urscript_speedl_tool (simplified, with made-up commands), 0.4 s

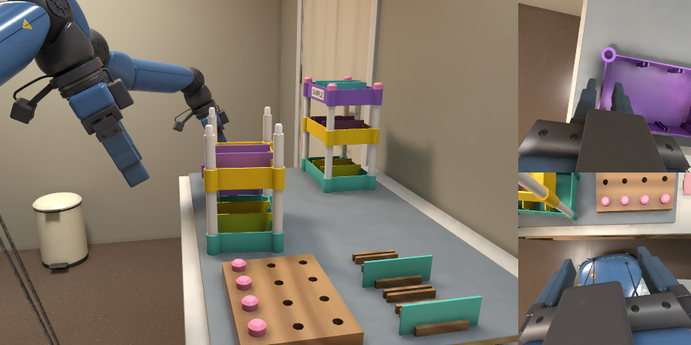R -182 173 605, 39 91 14, 34 0 -94, 94. L -93 309 1216, 41 91 8, 19 0 -98, 26. Base. Camera 394, 0 29 96, 100 0 0

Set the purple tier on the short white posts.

right: speedl(in_tool([0.000, 0.000, 0.000, 0.00, 0.00, 0.00]), a=5)
right: rq_move(0)
left: speedl(in_tool([-0.020, -0.002, 0.040, 0.00, 0.00, 0.00]), a=5)
left: rq_move(185)
set_base([0.000, 0.000, 0.000])
